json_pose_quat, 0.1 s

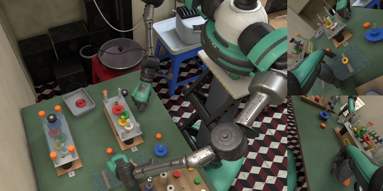R 331 -119 -1, 0 1 -100, 75 66 1, 1, tips 18 34 106, 18 56 108, 6 44 68, -10 40 60, -21 39 54. L 539 149 20, -1 0 -100, -1 100 0, 96, tips 15 12 123, 24 -105 124, 6 -106 125, -10 -40 66, -21 -39 60. Base. Camera 664 627 1085, -26 -58 -77, -91 41 0
{"right": {"position": [0.331, -0.119, -0.001], "rotation": [0.001, -0.413, -0.911, -0.004], "gripper": 0.001, "thumb": [0.018, 0.034, 0.106], "index": [0.018, 0.056, 0.108], "middle": [0.006, 0.044, 0.068], "ring": [-0.010, 0.040, 0.060], "little": [-0.021, 0.039, 0.054]}, "left": {"position": [0.539, 0.149, 0.020], "rotation": [0.004, 0.004, -1.000, 0.001], "gripper": 0.096, "thumb": [0.015, 0.012, 0.123], "index": [0.024, -0.105, 0.124], "middle": [0.006, -0.106, 0.125], "ring": [-0.010, -0.040, 0.066], "little": [-0.021, -0.039, 0.060]}, "base": [0.000, 0.000, 0.000]}

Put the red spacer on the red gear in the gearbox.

{"right": {"position": [0.331, -0.119, 0.004], "rotation": [0.001, -0.417, -0.909, -0.004], "gripper": 0.000, "thumb": [0.018, 0.038, 0.105], "index": [0.019, 0.051, 0.106], "middle": [0.006, 0.044, 0.065], "ring": [-0.010, 0.041, 0.057], "little": [-0.021, 0.040, 0.052]}}
